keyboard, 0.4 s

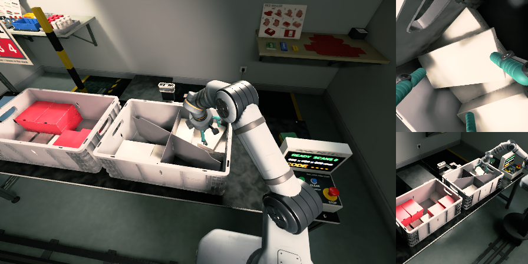R 50 703 620, 21 92 33, -10 36 -93, 120. Base. Head 10 49. Camera 871, 0 75 66, 100 0 0

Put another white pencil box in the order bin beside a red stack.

> d23 f2 w17 k2 q22 l11
